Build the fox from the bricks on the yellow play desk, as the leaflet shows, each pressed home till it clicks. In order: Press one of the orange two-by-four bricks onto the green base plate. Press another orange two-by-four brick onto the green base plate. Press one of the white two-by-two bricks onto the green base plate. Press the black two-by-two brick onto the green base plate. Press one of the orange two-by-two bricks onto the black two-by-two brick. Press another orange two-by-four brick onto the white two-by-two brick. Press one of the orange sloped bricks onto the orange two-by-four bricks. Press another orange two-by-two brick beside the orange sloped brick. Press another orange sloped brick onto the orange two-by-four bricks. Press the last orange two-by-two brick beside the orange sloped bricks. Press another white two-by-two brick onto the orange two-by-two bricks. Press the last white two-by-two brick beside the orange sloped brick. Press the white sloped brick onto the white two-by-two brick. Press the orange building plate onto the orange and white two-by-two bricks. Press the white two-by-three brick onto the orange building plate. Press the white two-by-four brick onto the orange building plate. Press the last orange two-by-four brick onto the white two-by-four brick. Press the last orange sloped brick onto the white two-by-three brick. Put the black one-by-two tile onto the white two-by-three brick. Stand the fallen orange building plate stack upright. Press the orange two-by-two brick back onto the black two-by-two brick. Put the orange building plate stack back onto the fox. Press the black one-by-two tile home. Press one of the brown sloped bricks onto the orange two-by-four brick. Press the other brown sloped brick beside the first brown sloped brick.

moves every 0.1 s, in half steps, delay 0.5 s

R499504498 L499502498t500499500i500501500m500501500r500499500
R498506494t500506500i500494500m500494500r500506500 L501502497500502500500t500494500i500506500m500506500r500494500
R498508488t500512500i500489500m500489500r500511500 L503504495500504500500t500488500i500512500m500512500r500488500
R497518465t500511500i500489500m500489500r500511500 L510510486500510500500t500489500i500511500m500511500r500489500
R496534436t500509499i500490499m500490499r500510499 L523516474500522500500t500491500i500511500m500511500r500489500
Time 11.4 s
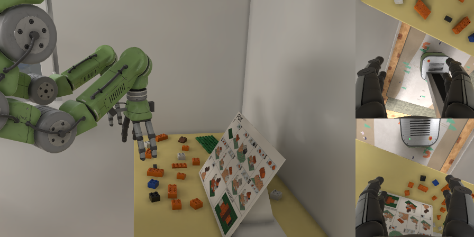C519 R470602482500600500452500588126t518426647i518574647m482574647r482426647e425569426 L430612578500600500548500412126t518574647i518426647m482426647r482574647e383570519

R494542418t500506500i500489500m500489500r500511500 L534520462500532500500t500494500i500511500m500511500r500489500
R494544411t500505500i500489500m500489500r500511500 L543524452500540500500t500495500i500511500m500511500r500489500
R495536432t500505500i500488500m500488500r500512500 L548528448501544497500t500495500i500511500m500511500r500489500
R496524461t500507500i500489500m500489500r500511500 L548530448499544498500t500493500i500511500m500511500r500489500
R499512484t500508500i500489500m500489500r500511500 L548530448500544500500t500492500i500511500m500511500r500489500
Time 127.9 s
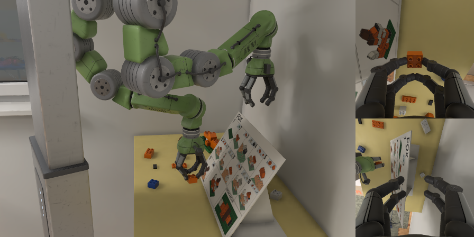C519 R569577523500600499596500527042t518471647i518529646m482528646r482472647e513543477 L512644515500600500404500472025t519520645i518479646m482496640r482506641e438569533

B518543501
B520550501
B522555500
B523557500
B523557501
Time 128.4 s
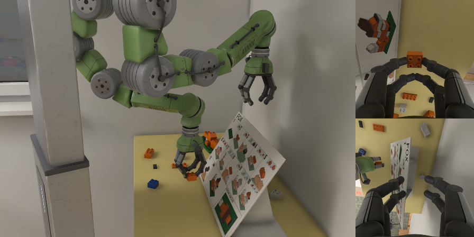C519 R568577528500600500596500527042t518471647i518529646m482528646r482472647e512543482 L511643520500600501404500472025t519520645i518479646m482496640r482506641e438569538

B522554501
B520549500
B517542500
B513533500
B509522500
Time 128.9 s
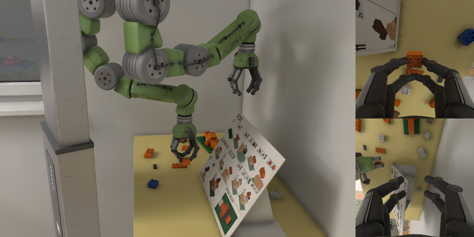C519 R564578562500600499596500527042t518471647i518529646m482528646r482472647e509543512 L507644553500600500404500472025t519520645i518479646m482496640r482506641e434569568

B504511500
hold
hold
hold
Lt500470486i500543475m500524484r500475484
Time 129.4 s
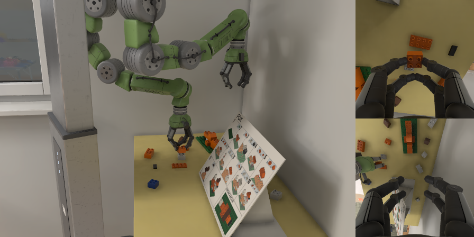C519 R560578588501600498596500527042t518471647i518529646m482528646r482472647e505543539 L503644579500600500404500472025t519520645i518479646m482496640r482506641e430569595

hold
hold
hold
hold
hold
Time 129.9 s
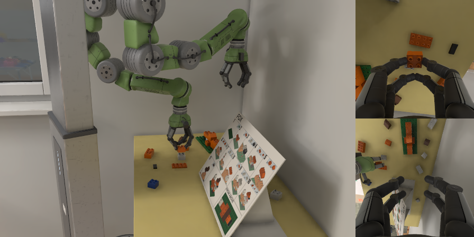C519 R560577587500600499596500527042t518471647i518529646m482528646r482472647e504543542 L503644578500600501404500472025t519520645i518479646m482496640r482506641e430569597

L503502501
L508500512
L521498533503500501500
L536494553504500501500
L553490571506500500500
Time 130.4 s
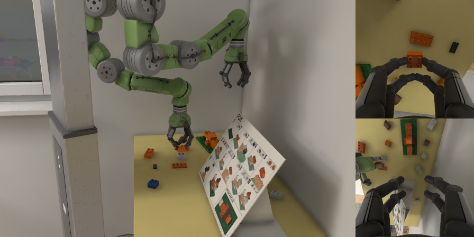C519 R560577588500600499596500527042t518471647i518529646m482528646r482472647e505543542 L503644580500600500404500472025t519519646i518479646m482496640r482506641e430569598

L561488583506500500500
L565486588507500502500
L563488591509502501500
L565486590508502499500
L563488591509500501500
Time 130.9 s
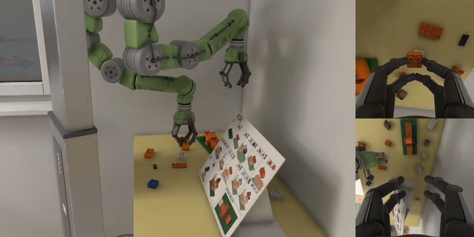C519 R560577588501600499596500527042t518471647i518529646m482528646r482472647e505543542 L509642588499600502404500472025t519519646i518479646m482496640r482506641e433568597

L563488589509500501500
L558492582506500500500
L546500565506500498500
L533508544
L518508522504502499500
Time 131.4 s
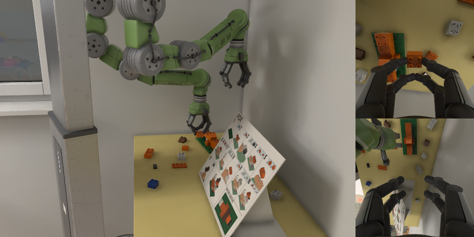C519 R560577588501600499596500527042t518471647i518529646m482528646r482472647e504543542 L527638613498600508404500473025t519519646i518479646m482496640r482506641e450566601

L505506509
hold
hold
hold
hold
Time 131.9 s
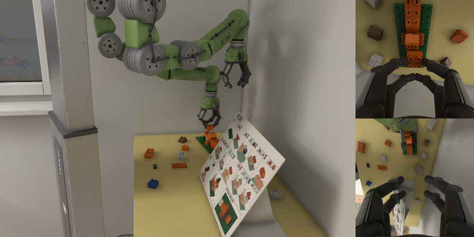C519 R561578588501600499596500527042t518471647i518529646m482528646r482472647e504543542 L540638631497599513404500473025t519519646i518479646m482496640r482506641e467561608

hold
L500502500
hold
hold
hold
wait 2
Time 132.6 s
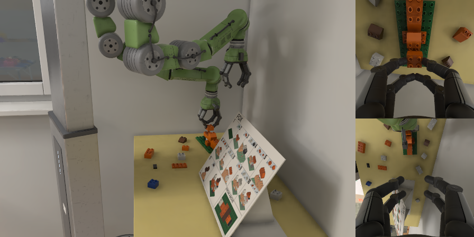C519 R560577588500600499596500527042t518471647i518529646m482528646r482472647e504543542 L540638632497599514404501473025t519519646i518479646m482496640r482506641e468561608

L502504499
L501504497501498502500
L501508497
L502514499502500499500
L500518500
L499520498500500500500
L499516498
L499512498
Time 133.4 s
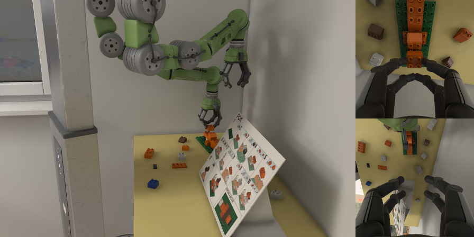C519 R560577588500600499596500527042t518471647i518529646m482528646r482472647e504543542 L540639632496599514404500473025t519519646i518479646m482496640r482506641e468561608

L499510498
L499508498
L499508498
L499508498
L500510500
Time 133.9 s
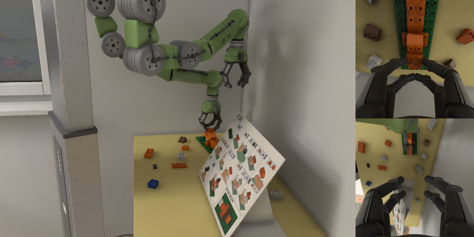C519 R560577588501600499596500527042t518471647i518529646m482528646r482472647e504543542 L540643631496599514404500473025t519519646i518479646m482496640r482506641e470561608

L498514501
L498516501
L498518501
L498520501
L498518501
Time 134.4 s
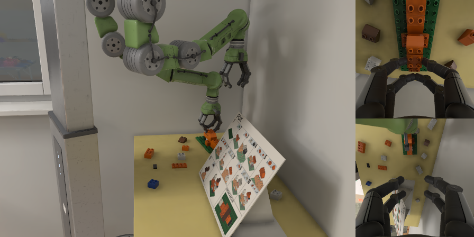C519 R560577588501600499596500527042t518471647i518529646m482528646r482472647e504543542 L541644631496599514404500473025t519519646i518479646m482496640r482506641e470561608

hold
hold
hold
L498516501t500484494i500524491m500513493r500486493
L498514501t500499500i500501500m500501500r500499500
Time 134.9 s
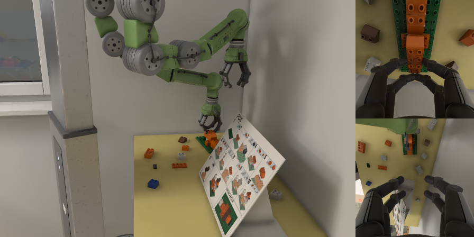C519 R560577588501600499596500527042t518471647i518529646m482528646r482472647e505543542 L541645631497599514404501473024t519520646i518479645m482496640r482506641e471561609

L497510499t500501500i500499500m500499500r500501500
L496506499t500501500i500498500m500499500r500501500
L498502501t500501500i500499500m500499500r500501500
L498498501t500502500i500499500m500498500r500502500
Lt500508500i500493500m500485502r500514502
Lt500508500m500482504r500516503
L500496500t500504500m500483504r500515503
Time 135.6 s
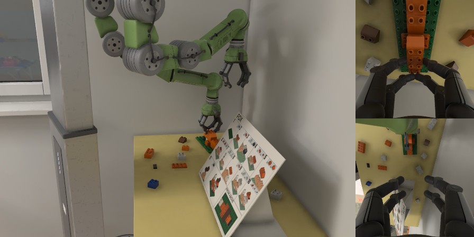C519 R560577588501600499596500527042t518471647i518529646m482528646r482472647e505543542 L541646631496599514404500473028t518521646i518477646m482494641r482508642e471561609

L500490500i500499501m500490503r500509503
L499474496i500501501m500494502r500505502
L493462492m500497501r500503501
L480460477500502500500i500501500
L462472455500506500500m500499500
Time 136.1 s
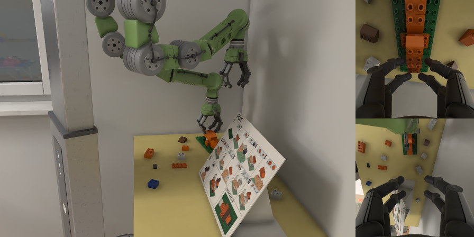C519 R560577588501600499596500527042t518471647i518529646m482528646r482472647e504543542 L540646631496599514404500473041t519529646i518471646m482483643r482518644e470561608

L442496433500508500500r500501500e436520470
L427518412501510502500e424528468
L418532403501510502500
L417536401499510503500
L417538401499510503500
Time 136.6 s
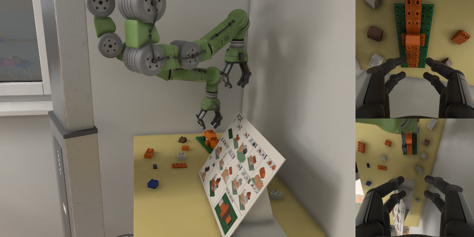C519 R561578588500600499596500527042t518471647i518529646m482528646r482472647e504543542 L539638629497599514404501473043t518529646i518471647m482472647r482528646e466561607

L423538407498510501500
L438538426498508501500
L453534446498506501500
L473526469
L489516487
